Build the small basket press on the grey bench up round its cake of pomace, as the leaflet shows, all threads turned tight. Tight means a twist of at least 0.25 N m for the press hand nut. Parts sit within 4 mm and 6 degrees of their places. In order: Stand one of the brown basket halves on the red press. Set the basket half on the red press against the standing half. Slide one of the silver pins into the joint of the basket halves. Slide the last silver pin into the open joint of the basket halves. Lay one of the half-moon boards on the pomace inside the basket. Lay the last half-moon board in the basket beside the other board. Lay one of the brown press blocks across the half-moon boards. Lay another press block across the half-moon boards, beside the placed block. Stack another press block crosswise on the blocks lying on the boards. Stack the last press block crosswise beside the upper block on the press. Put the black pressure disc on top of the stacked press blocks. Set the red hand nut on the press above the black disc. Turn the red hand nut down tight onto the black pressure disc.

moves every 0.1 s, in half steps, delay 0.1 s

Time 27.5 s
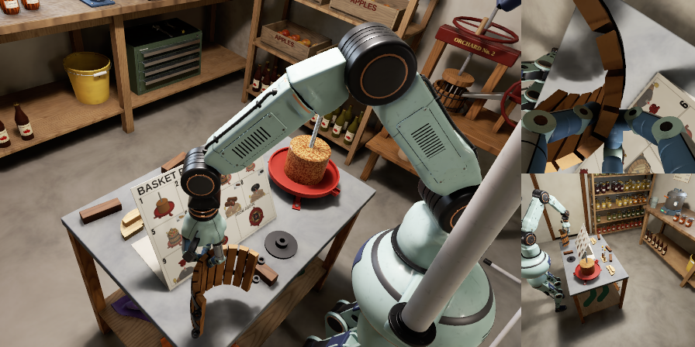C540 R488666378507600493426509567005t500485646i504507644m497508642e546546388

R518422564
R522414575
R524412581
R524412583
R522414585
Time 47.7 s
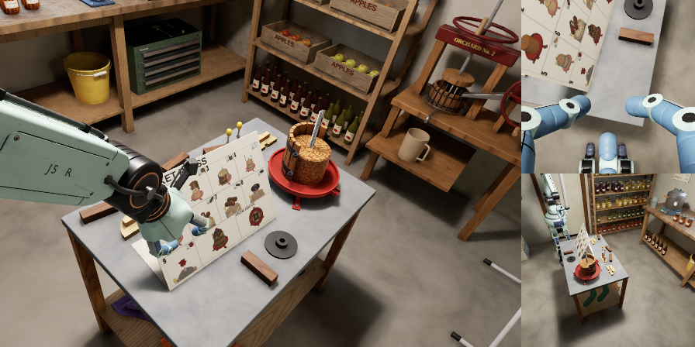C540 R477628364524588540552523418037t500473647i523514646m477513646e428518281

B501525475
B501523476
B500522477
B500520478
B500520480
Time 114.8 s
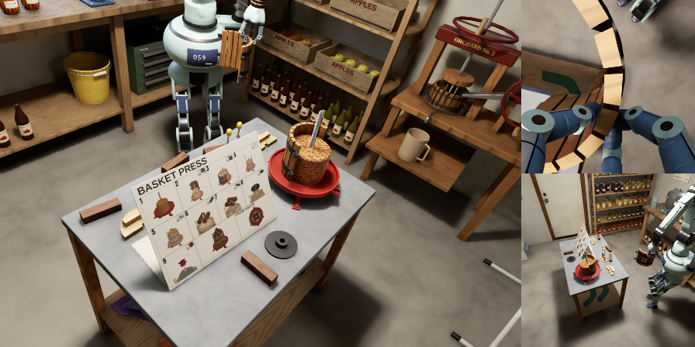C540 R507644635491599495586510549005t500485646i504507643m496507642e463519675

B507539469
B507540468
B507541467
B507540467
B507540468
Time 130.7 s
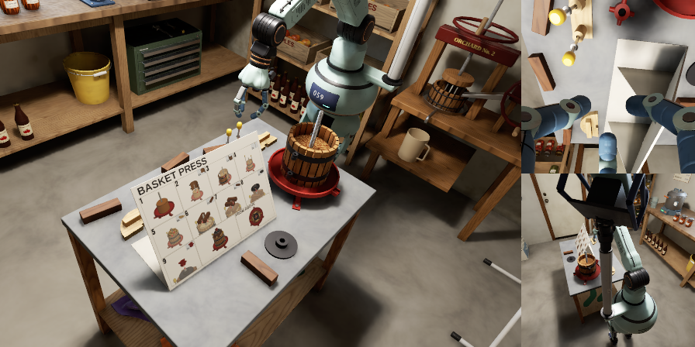C540 R503644498487598484535489407038t500473647i523514646m477513647e565553573

R463554537524504481500
R469552533516500488500
R475548527508500494500
R482540516
R490522508
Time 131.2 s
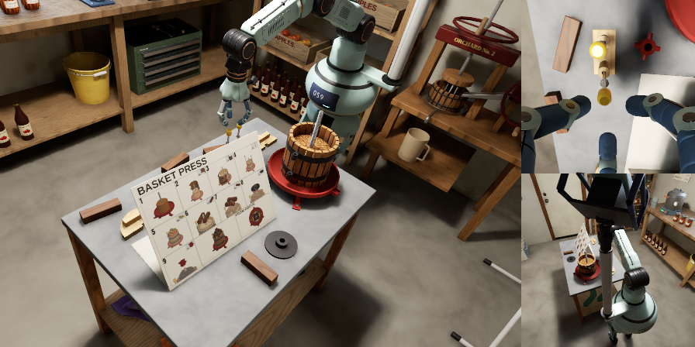C540 R494659507500600500532499405038t500473647i523514646m477513647e552573568

R498508504
hold
hold
R500514496
R500530492
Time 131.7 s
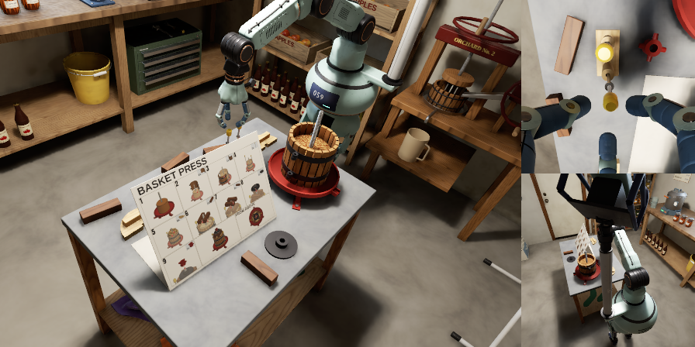C540 R494661508500600499532499405038t500473647i523514646m477513647e551574568

R500534494
R502530498
R502528500
R500524500
R500514500
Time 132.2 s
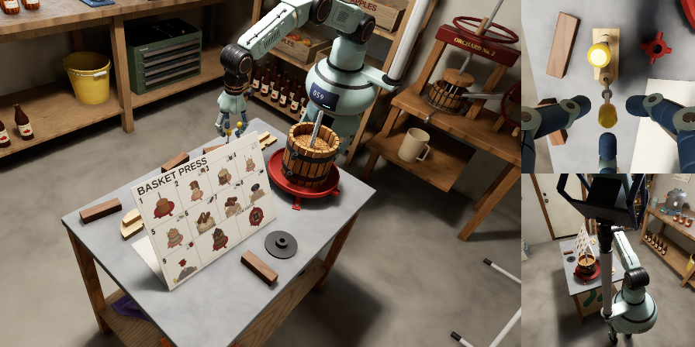C540 R494669507500600500532500405038t500473647i523514646m477513647e551579566

R500506500
hold
hold
Rt500505500i497498500m505498500
hold
Rt500505500i497498500m505498500
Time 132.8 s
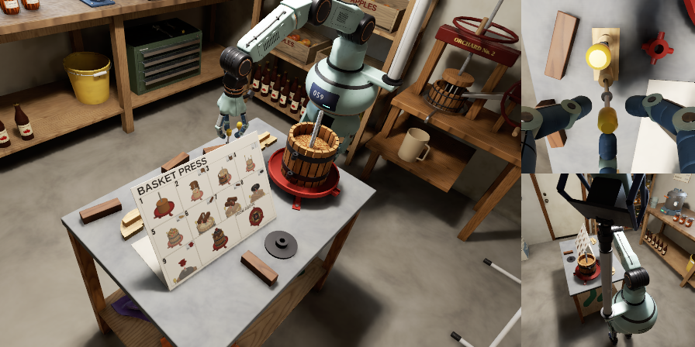C540 R494671507500600499532500405034t500476647i522513646m478512647e550580566

Rt500505500i496498500m505497500
Rt500505500m504497500
Rt500505500i496498500m505497500
Rt500505500i496498500m505497500
Rt500505500i496498500m505497500
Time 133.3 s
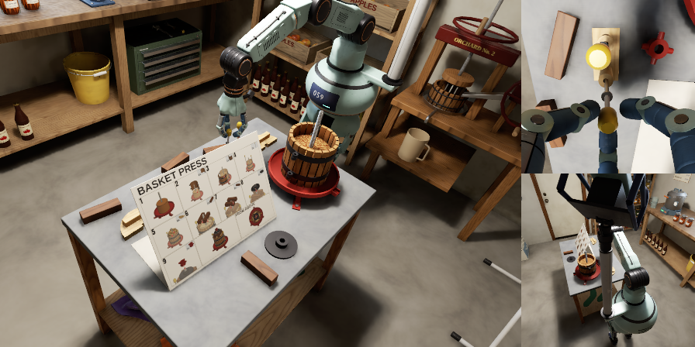C540 R494671507500600499532500405020t500483647i517510646m485509647e550580566

Rt500505500i496498501m505497500
Rt500501500i500499500m502499499
Rt500505497i493496496m507496495
Rt500510494i487492492m513492491
Rt500513493i484491490m516490490
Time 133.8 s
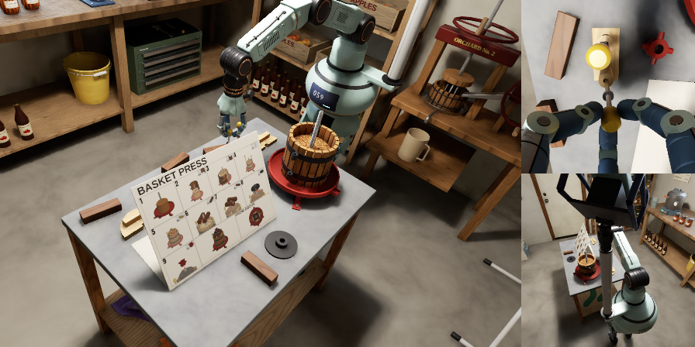C540 R494671507500600499532500405014t500487647i515509646m488507646e550580566

Rm516491491
hold
Rm515492491
hold
R500496500
R500472500
R500448500
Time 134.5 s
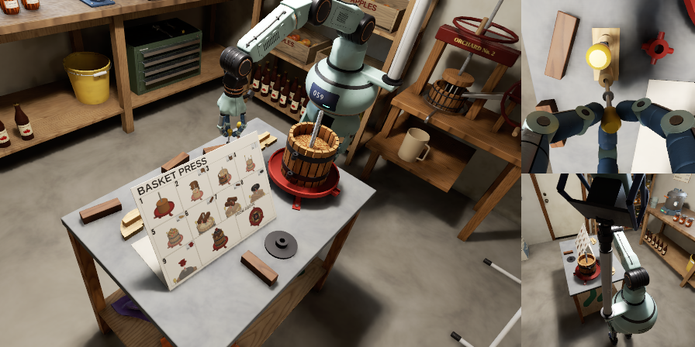C540 R494671507500600499532500405012t500487646i514509646m489506646e550579566

R500436500
R500434500502500500500
R500434500
R502430498500498500500
R508418496500488500500
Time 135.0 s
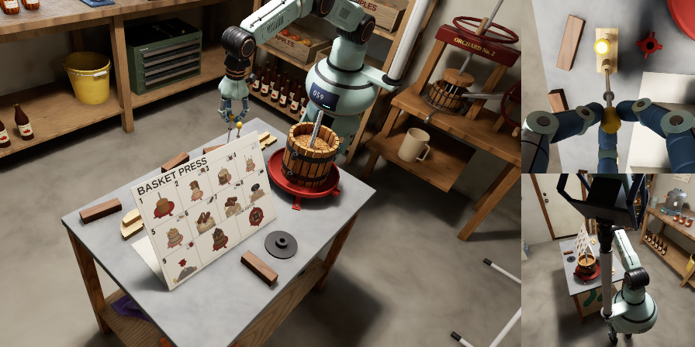C540 R494654507500600500532500405012t500487646i514509646m489506646e552573568

R516408492500474498500
R530402485500456498500
R543400479500442498500
R557404472500436498500i485491491m515493491
R567418470500436498500
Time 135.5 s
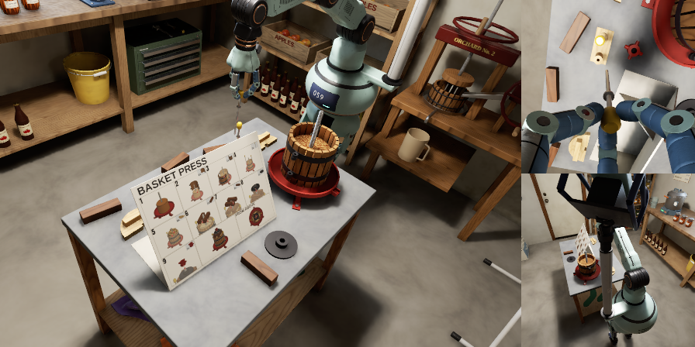C540 R500629504500600500560500420012t500487646i514509646m489506646e557565569

R579434468500438498500
R589448466500438498500
R595470463500438498500
R595490461500438498500
R595508461500440498500
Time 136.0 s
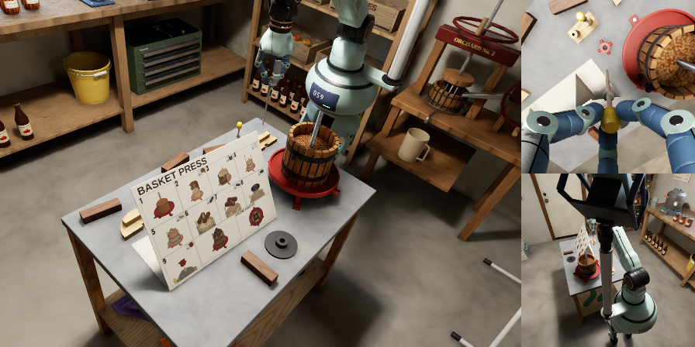C540 R523612494501600500595499468012t500487646i515508646m489506646e569556567

R591524464500446498500
R575532468500460500500
R561536474500474500500
R544536483500486498500
R526532489500494498500
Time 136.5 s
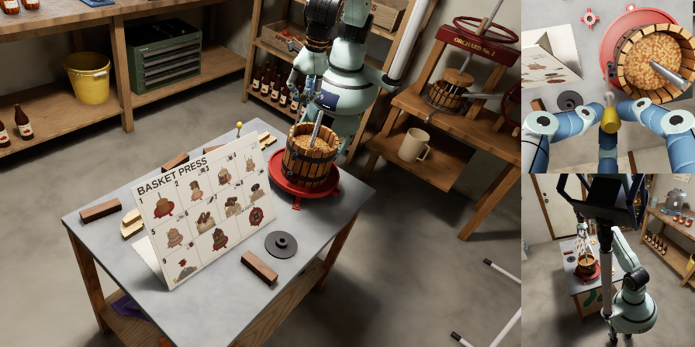C540 R545619485501600501599499512012t500487646i515508646m489506646e580553563

R512520494
R504506498
hold
hold
R496508500498500500500
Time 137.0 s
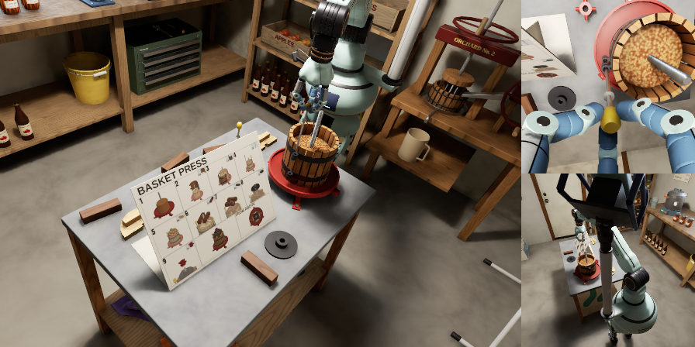C540 R549623483502600501599498514012t500487646i515508646m489506646e581554562

R496516500498500498500
R496520500498500498500
R498520500
R500520500
R500520500
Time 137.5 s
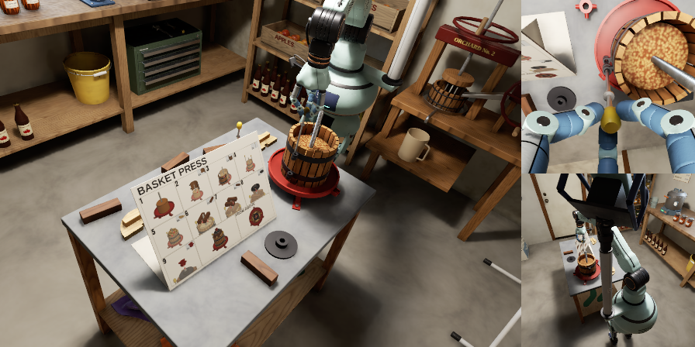C540 R548628483502600500599498514012t500487646i515508646m489506646e580554562

R500524500m515494492
R500530500
R500538500
R500544498
R500548500
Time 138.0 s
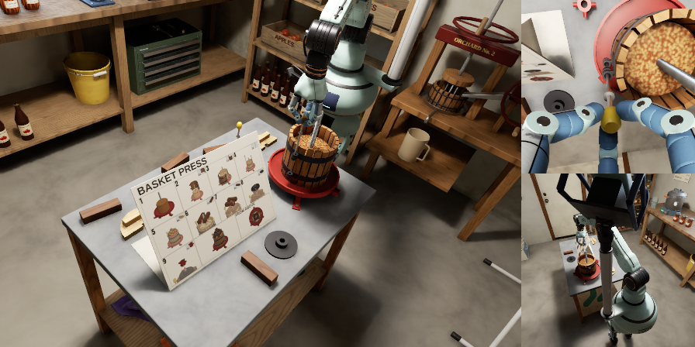C540 R548636483502600500599498514012t500487646i515508646m489506646e580555561

R500548500
R498546500
R498546500
R500538500
R500532498
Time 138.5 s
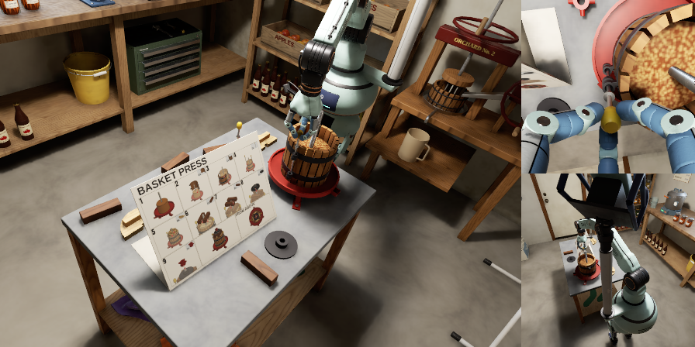C540 R548649483502600500599498514012t500487646i515508646m489506646e579559559

R500526500
R498522500
R498512500
R500504500
hold
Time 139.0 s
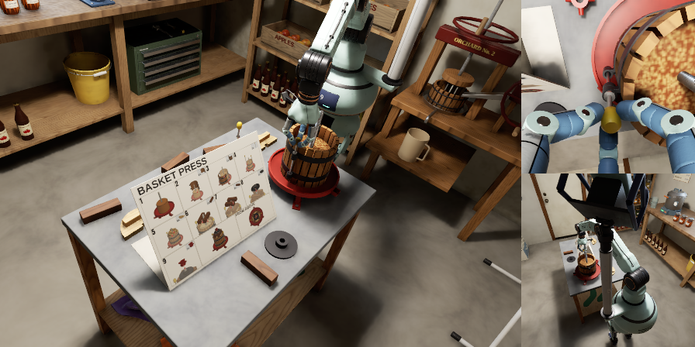C540 R548655483502600500599498514012t500487646i515509646m489507646e578562557

hold
Rt500509495i488493493m511495494
Rt500503498i496497498m504498498
Rt500499500i501500500m499501500
Rt500497500i502501500m497502500
Rt500495500i504502500m496502500
Rt500486500i511506500m488507500
Rt500489500i509505500m490506500
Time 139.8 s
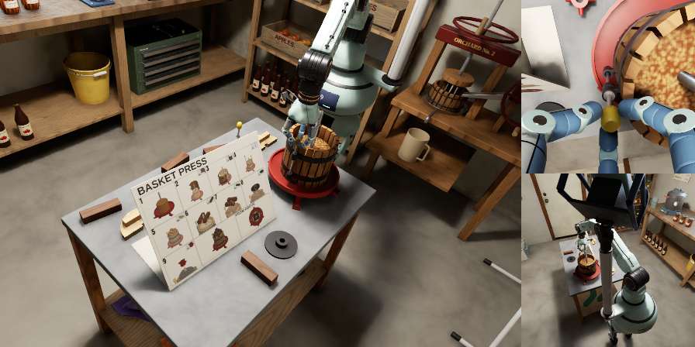C540 R548655483502600500599498514018t500484646i517510646m487508646e578562557

Ri504502500m492504500
Rt500498500
hold
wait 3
R500498500
R500494500
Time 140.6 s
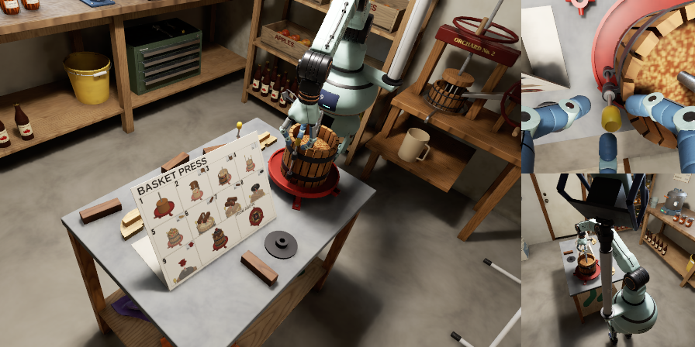C540 R548655483502600500599498514038t500473646i524513646m476513646e578562557

R500488500
R500480500
R498462500
R494448504498500500500
R480442513490500504500
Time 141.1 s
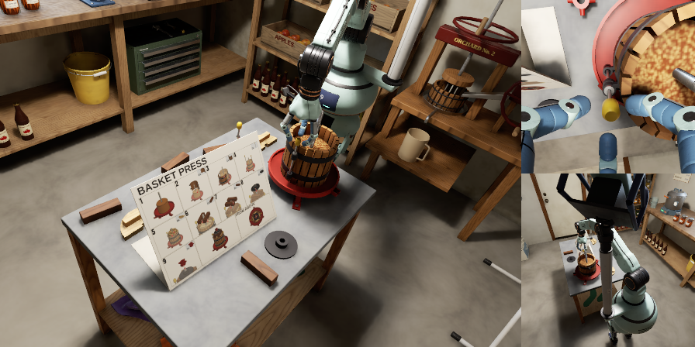C540 R548650483502600500599498514038t500473646i524513646m476513646e579560558

R464440519480500511500
R455444523470500517500
R453452527465500521500
R451462529465502521500
R451474533469502521500
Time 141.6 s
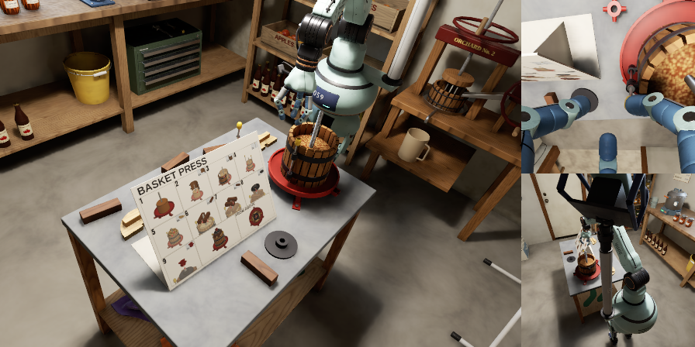C540 R538634487491597479598512513038t500473646i524513646m476513646e580543573

R443488540474508519500
R431500550478516515500
R422516560486526506500
R416532566496536494500
R426544560512536482500
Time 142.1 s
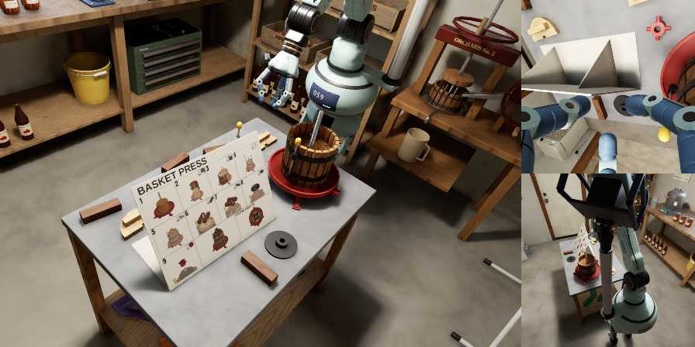C540 R520632500473588460596528497038t500473646i524513646m476513646e579534586

R439554550525530473500
R455562539535516471500
R467568535537506471500
R477564529531502473500
R483560522525500477500
